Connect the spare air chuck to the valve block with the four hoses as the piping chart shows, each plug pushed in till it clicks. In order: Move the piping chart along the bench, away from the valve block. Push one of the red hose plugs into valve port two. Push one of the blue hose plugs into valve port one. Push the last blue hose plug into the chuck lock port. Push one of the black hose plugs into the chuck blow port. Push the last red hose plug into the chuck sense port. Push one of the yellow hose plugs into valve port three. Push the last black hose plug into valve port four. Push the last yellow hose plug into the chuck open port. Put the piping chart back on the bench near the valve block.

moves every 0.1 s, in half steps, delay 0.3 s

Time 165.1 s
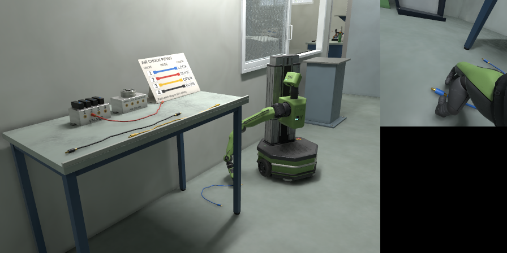C520 R584834831532595505502505400021t517522606i517572608m506543574r490540566e592725876

R500512500499502504500
R500512500
R500512500497502503500
R500512500497502503500
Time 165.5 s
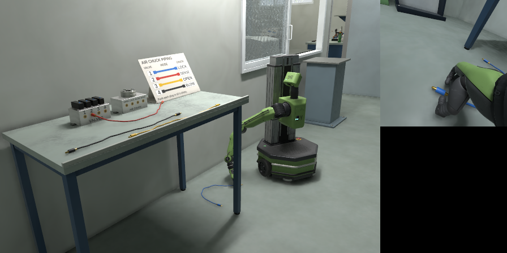C520 R584836831529596504502504400021t517522606i517572608m506543574r490540566e593727877

R500512500
R500512500500502503500
R500512500500502503500
R500510500500502503500
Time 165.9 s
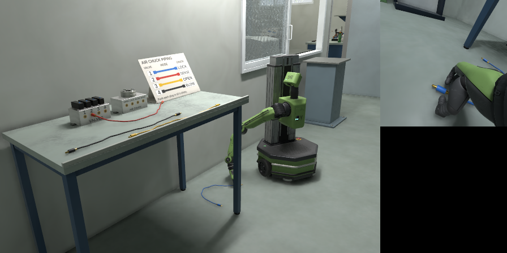C520 R584839831527596502500502400021t517522606i517572608m506543574r490540566e595730877

R500510500499502502500
R500510500499502502500
R500510500499502502500
R500500500500500500500i500501501
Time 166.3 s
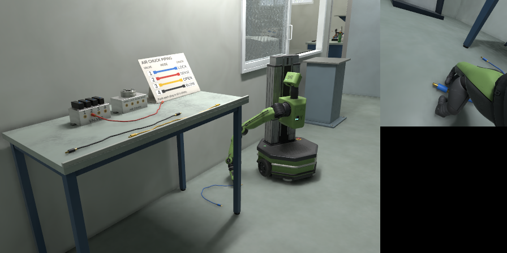C520 R584841831525597501498502400021t517522606i517572608m506543574r490540566e596732878

R500500500
Rt499500501
hold
Ri499502501
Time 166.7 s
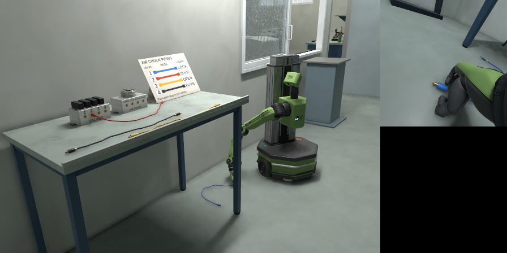C520 R584842831524597500497501400021t517522606i517571607m506543574r490540566e597733878

hold
R500502500502500501500i499503502
Rt499499501
R501500498503502500500
Rt500505500i500496501
hold
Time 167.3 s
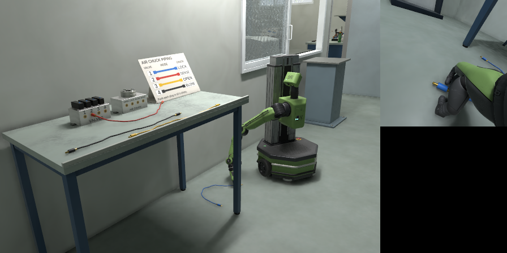C520 R584842831524597501497501400020t517522606i517571607m506543574r490540566e597732878

Ri501495501
Rt500503500i500495500
hold
R502502504500500500500t500502500i500495500
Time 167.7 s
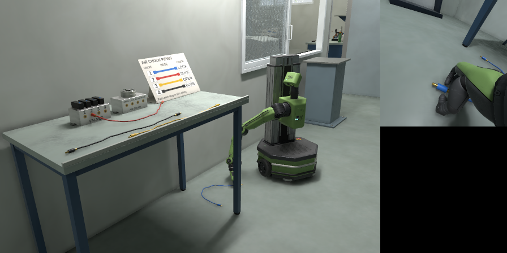C520 R584841830524597501497502400015t517526606i517569607m506543574r490540566e596732878

Rt501502500i501495500
Rt501502500
Rt500503500i500495500
Rt500503500i500495500
Rt500503500
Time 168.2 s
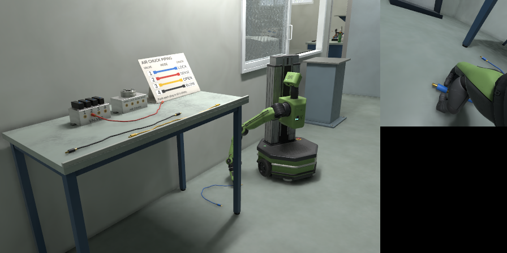C520 R584841830524597501497502400011t517529606i517565608m506543574r490540566e597732877

Rt500503500i501495500
Rt500503500i501495500
hold
Rt500500499i500498499
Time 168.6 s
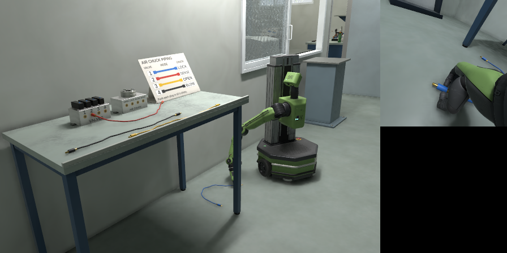C520 R584841830524597501497502400005t518532607i518562608m506543574r490540566e597732877

Rt501505496i501493496m500500497r500500498
Rt501510494i502489494r500500497
Rt501511494i502488494m500500497
R502494501501500498500t501511495m500500497r500500497
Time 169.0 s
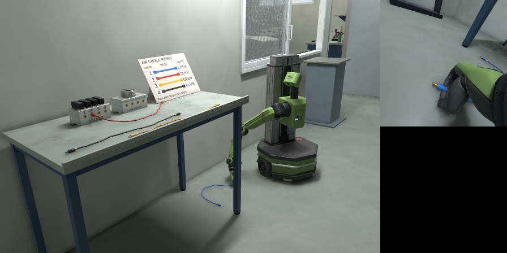C520 R584841830524597501497502400004t518534607i518561608m506543574r490540566e597732877

R500488500501498496500t501507497i501492497m500500497r500500497
R498478499501496496500t501503499i501496499m500500497
R500472500502494494500m500500497r500500497
R500464500505492491500t500504498i501495498m500500497
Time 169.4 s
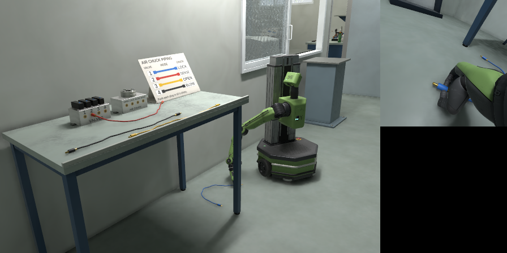C520 R584841831525597502497503400001t518535605i518559607m506543570r490540562e596732878

R500456500505490488500m500500497r500501497
R500462500505490491500t500506498i501494498m500500497
R500480500
Rm500501498r500501499
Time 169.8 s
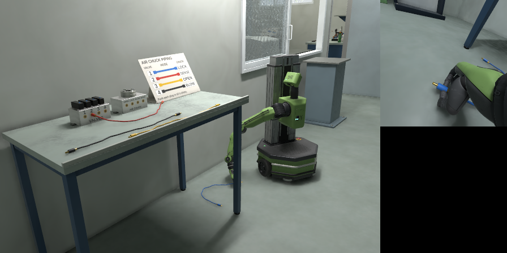C520 R584835831529595505502505400002t518534606i519559607m506543566r490540558e593727876

hold
hold
hold
hold
R500496500
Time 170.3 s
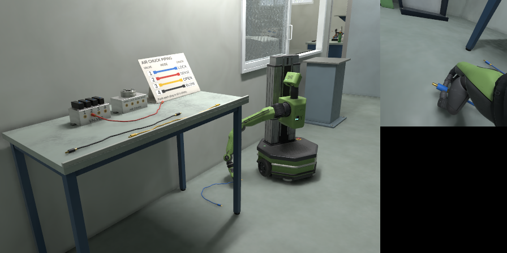C520 R584831831532594508505507400003t518534606i519559608m506544563r490542556e590722874

R500490500
R500482500e500484500
R500476500e500478500
R500468500e500470500
R500462500e500464500
R502456501e500458500
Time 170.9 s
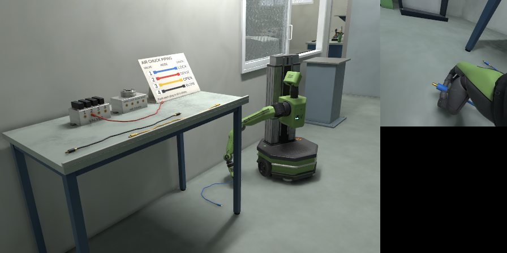C520 R584830831532594508505507400003t518534606i519559608m506544563r490542556e590720875

R503450500e498452499
R502444501e497448497
R500440500e494444495
R500442500e495448496
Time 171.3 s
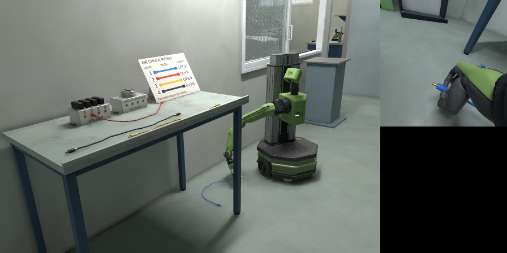C520 R584823831532594508505507400003t518534606i519559608m506544563r490542556e590713874

R502446501e498450499
R502448501e500452500
R502448501499502502500e500454500
R502446501e498452499
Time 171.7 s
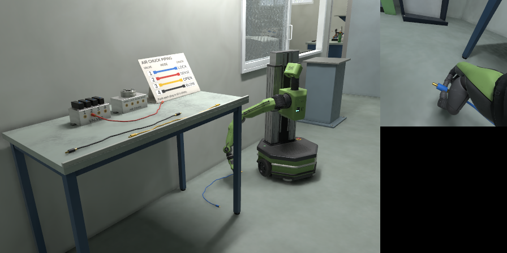C520 R584811831533594509506507400003t518534606i519559608m506544563r490542556e590702874

R502448501e500452500
R502448501e500452500
R502448501e500454500
R502448501e500452500
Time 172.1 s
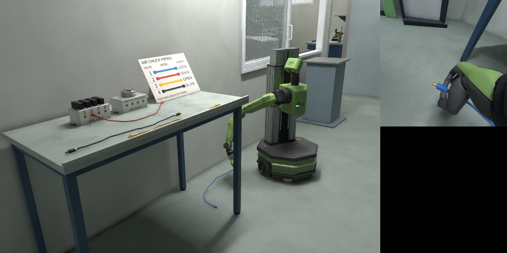C520 R584801831533594509506508400003t518534606i519559608m506544563r490542556e590692874

R502452501e502456501
R502450501e502454501
R502448501e500454500
R500446500e498452499
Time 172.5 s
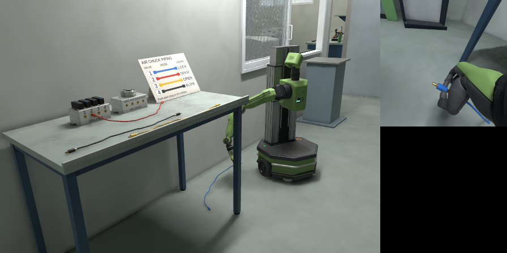C520 R584791831533594509506508400003t518534606i519559608m506544563r490542556e590682874

R502448501e498452499
R502452501e500454500
R502450501e500454500
R500450500e500454500
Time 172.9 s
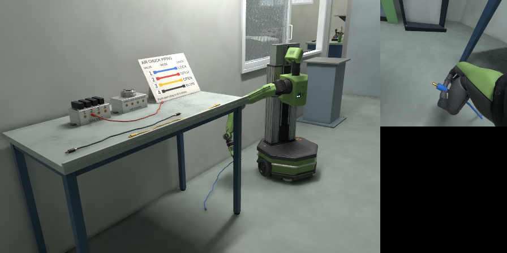C520 R584782831533594509506508400003t518534606i519559608m506544563r490542556e590672874

R500448500e500452500
R502450501e500454500
R502450501e500454500
R502448501e498452499
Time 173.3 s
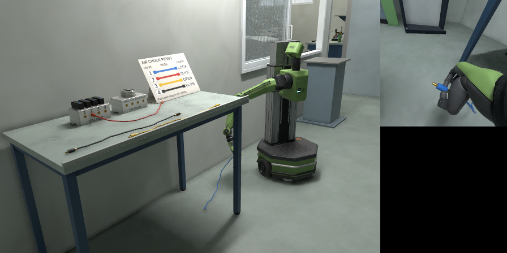C520 R584771831533594509506508400003t518534606i519559608m506544563r490542556e590662874

R503448500e498452499
R503448500e498452499
R502448501t502505498i500494497m500501500r499501499e500454500
R500450500e500454500
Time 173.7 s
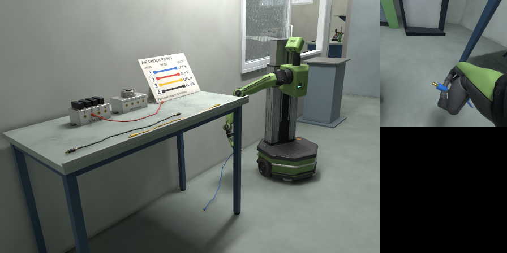C520 R584761831533594509506508400003t517534606i519559608m506544563r490542556e590652874

R500448500e500454500
R502450501e500454500
R502448501e500454500
R502448501e500454500
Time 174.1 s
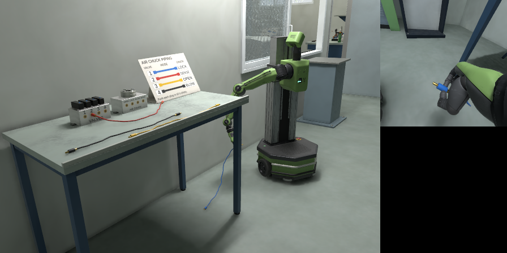C520 R584751831533594509506508400003t518534606i518559608m506545563r489543555e590642874

R500450500e500454500
R502456501e503460503
R502464501e506464505
R502472501e505472504
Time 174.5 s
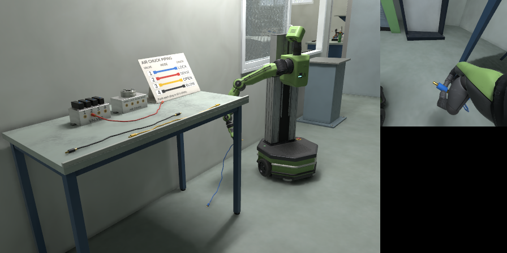C520 R584741831533594509506508400003t518534606i518559608m506545563r489543555e590632874

R500478500e502480501
R498486499e500488500
hold
hold
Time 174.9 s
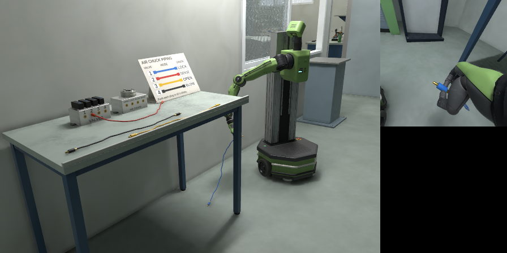C520 R584733831532594508505507400003t519534606i518559608m506545563r489543555e590624875

hold
hold
hold
hold
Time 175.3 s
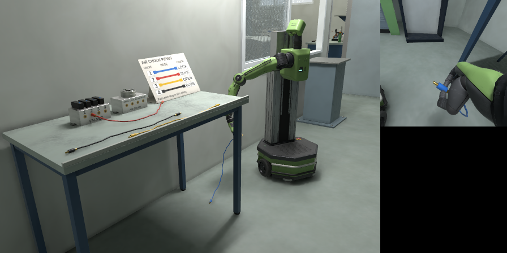C520 R584731831532594508505507400003t519534606i518559608m506545563r489543555e590622874

hold
hold
hold
hold
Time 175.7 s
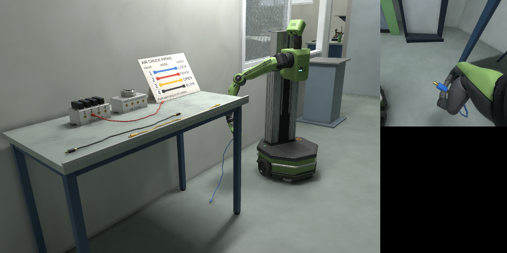C520 R584731831532594508505507400003t519534606i518559608m506545563r489543555e590622874

hold
hold
hold
hold
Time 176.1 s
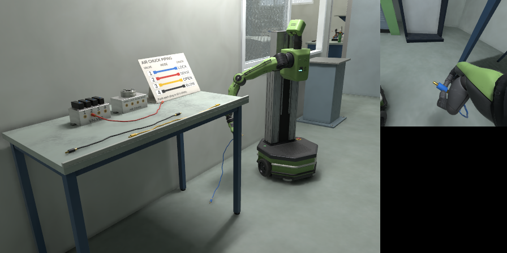C520 R584731831532594508505507400003t519534606i518559608m506545563r489543555e590622874

hold
hold
hold
hold
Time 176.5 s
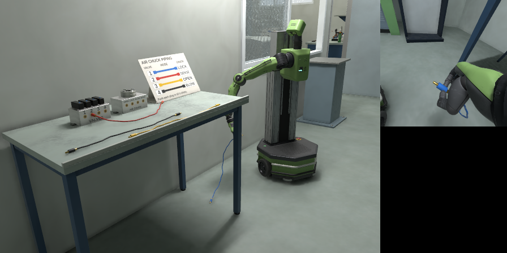C520 R584731831532594508505507400003t519534606i518559608m506545563r489543555e590622874

hold
Rt499505498i501494496
hold
hold
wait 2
